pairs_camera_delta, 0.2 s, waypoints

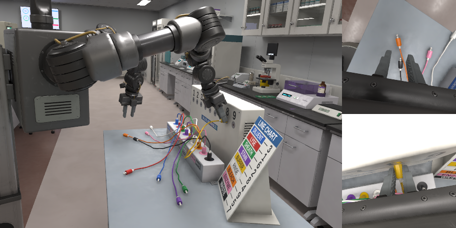R 214 19 1125, 42 84 34, 25 26 -93, 15. L -226 4 1451, -21 84 50, 86 -9 51, 32. Base. Camera 519, 5 -97 -25

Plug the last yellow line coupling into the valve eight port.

R: position x=-1 y=+0 z=+0 grip=-15 | L: position x=+0 y=+0 z=+0 | base forward=+0 left=+0 turn_left=+0.0
